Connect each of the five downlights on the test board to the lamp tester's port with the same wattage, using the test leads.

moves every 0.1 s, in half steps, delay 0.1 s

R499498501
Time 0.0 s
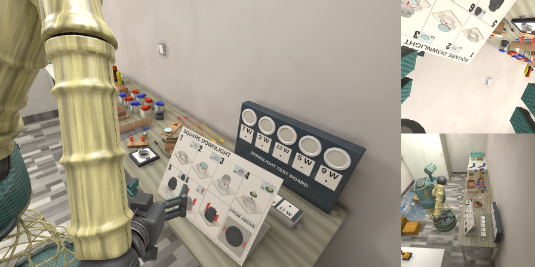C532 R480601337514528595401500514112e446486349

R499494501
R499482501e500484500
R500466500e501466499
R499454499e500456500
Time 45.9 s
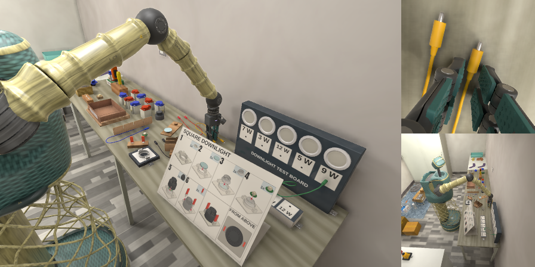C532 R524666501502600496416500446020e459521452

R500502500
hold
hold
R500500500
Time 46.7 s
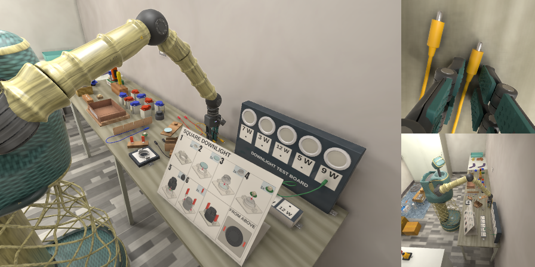C532 R524666501502600496416500446020e459521452

hold
hold
hold
hold
hold
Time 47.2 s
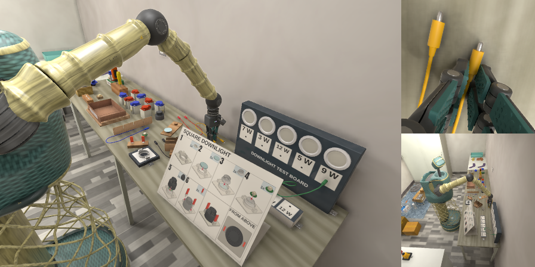C532 R525666501502600496416500446011e459521452

hold
R500498500
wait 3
R500484500
R499464501
R491436508503496497500
R480416516506492497500
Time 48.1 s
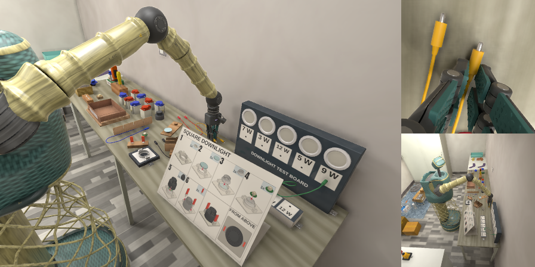C532 R524661501503600497416500446011e456514450

R465398530511486495500
R453390541516478493500e461404468
R447388546517476489500e459404462
R446388548517476489500
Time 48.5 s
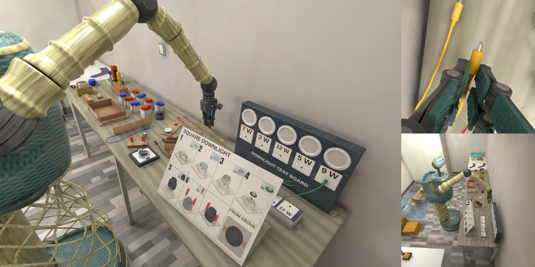C532 R516639508508599507424511436011e447494444

R445390549517476489500
R446388548516474488500
R447388546516474488500
R450384544515474486500
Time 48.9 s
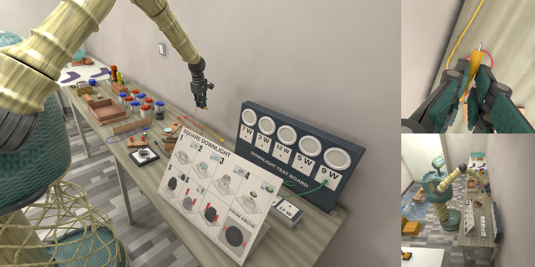C532 R504614519515596522439526425011e436477436

R463380534512472483500
R478378523509468483500
R493372512505464482500e488446432
R503370503499460482500
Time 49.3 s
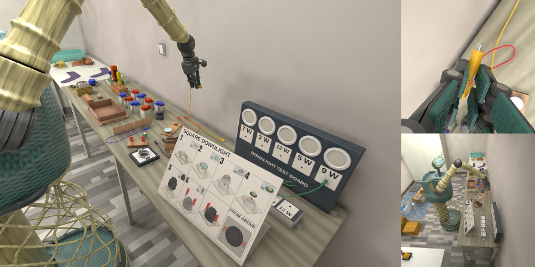C532 R497587526521592534461539417011e428464424

R506368500495458483500
R504368502491458481500
R506370497488458481500
R513370491488460484500
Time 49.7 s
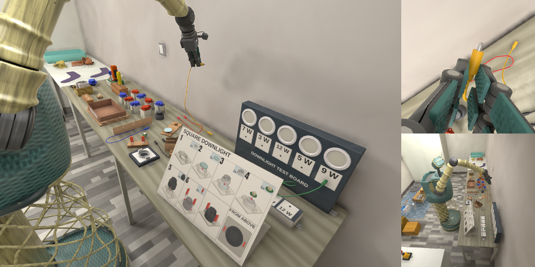C532 R498558526523590536495538408011e427455411

R526368475491464487500
R541368459492468488500
R546374449492472488500e526484432
R547384445491474487500e525488439
